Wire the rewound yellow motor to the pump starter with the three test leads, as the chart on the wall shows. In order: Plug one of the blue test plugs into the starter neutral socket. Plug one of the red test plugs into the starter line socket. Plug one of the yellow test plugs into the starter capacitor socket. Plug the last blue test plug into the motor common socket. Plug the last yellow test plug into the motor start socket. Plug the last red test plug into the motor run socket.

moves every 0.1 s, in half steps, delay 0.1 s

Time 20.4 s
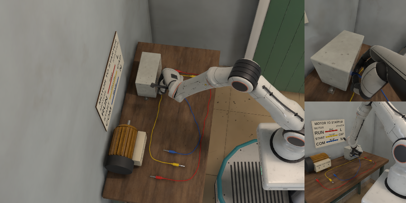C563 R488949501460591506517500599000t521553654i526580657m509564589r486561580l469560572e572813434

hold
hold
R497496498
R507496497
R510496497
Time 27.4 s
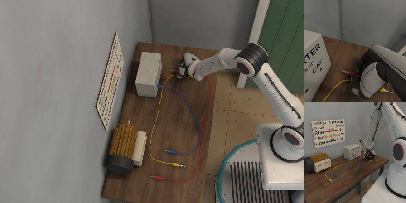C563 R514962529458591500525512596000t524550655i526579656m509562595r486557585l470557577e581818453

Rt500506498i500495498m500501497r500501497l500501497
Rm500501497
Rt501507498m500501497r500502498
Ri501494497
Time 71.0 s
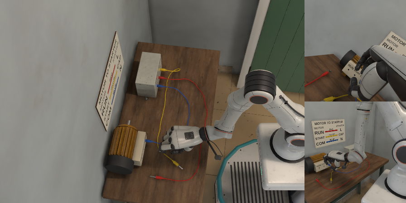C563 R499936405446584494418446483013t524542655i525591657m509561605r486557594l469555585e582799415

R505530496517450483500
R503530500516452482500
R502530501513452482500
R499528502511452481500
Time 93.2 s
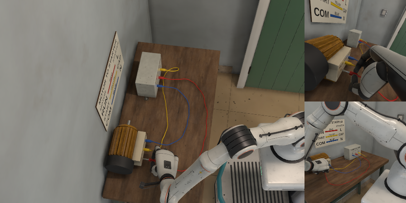C563 R480949401465588532520474594000t525550655i526579657m509564590r486561581l469559573e563825374

R489500505
R493498503
hold
hold
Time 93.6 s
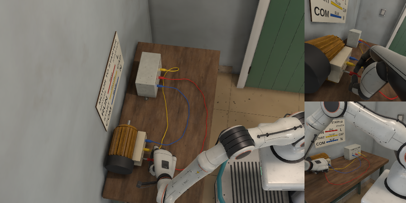C563 R478950401466588532522474594000t525550655i526579657m509564590r486561581l469559573e562827375

hold
R500498503t500506497i501493496m500500502r500499501l501500501
R496498502t500509496i501491495m500500501
R493498503t501509496m500500499r500500499l501500500
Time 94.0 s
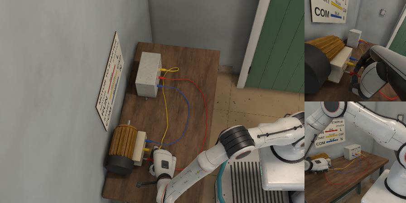C563 R478950402466588532522474594000t524551654i526579657m509564591r486560581l469559574e562827375

R493498503t501510496i501490495l500501499
R495498504
R495498504i502491495l500501499
R492498504r500501499
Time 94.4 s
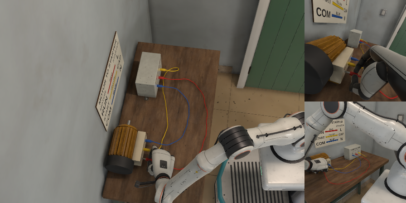C563 R476950402466588532522474594000t524551654i526578657m509564590r486561580l469559573e561827375

R490498503t502512495i502489494
R490498503t503514494i503487493
R490498503t503516493i503485492
R490498503t503518491i503483490
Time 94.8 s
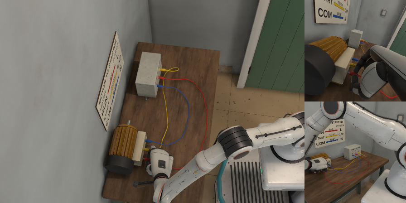C563 R475950402466588533522474594000t524552654i527578657m509564590r486561580l469560572e561828375

R489498502t503519490i502481488
R488498504t503520489i502480487
R485496504t504520490
R485496504
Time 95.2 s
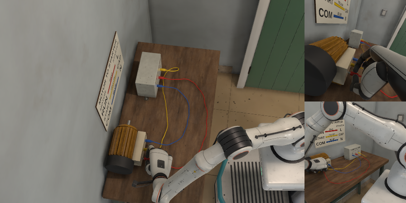C563 R474950402466588533522474594000t521552654i528579657m509564590r486561580l469560572e560829375

R485498504
R487498505
R487496505497500500500
R487496505
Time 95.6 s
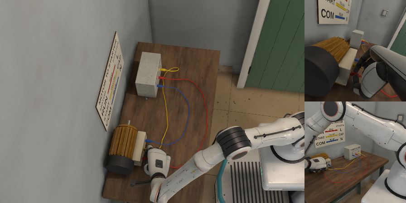C563 R471949403466588532522474594000t521552654i527579657m509564590r486561580l469560572e559830376

R487496505
R485496504
R482496504
R482496504
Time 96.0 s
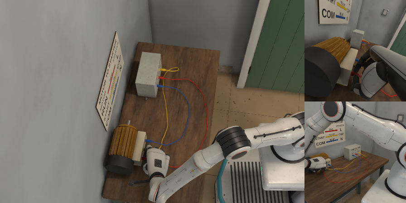C563 R471949403466588532522475594000t520552654i527579657m509564590r486561580l469560572e559831376

hold
hold
R498496503
R510496500
R512498501
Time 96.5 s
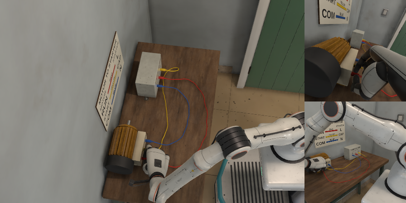C563 R470949403465588532522475594000t520552654i527579657m509564590r486561580l469560572e559830376

hold
hold
R503496502t504515493i502485491
R500496503t501505498i500494497
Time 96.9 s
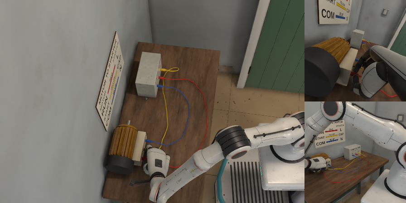C563 R471949403465588532522475594000t521552654i527578657m509564590r486561580l469560572e559830376

Rt500499500i500501500
R502496501t500498500
R502496501i500502500
Rt501498500i500503500
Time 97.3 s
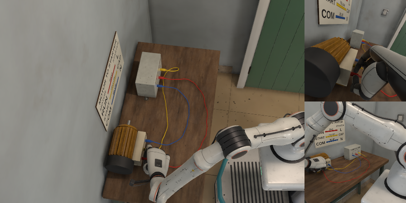C563 R471949403466588532522475594000t520550655i527579657m509564590r486561580l469560572e560830376

Rt501495500i499507500m500499502r500499502l500499502
Rt502492500i498509499m500499508r500500505l500500504
Rt502494500m500499508r500497508l501498505
Rt502498500m500500509r500498504l502497508
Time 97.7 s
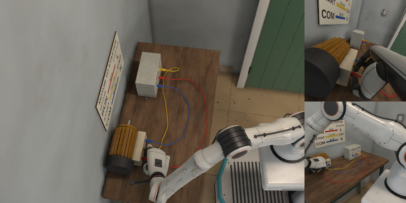C563 R471949403466588532522475594007t522546655i526586657m509563592r486561582l468559574e560830376

Rm500500508r500496506l501497506
R503494500t501500500i499501500m499500507r500498507l500500504
R503478495t500494500i499506500m499500503l500500503
R509458491499498504500t499488502i498512501m500500502r500500503
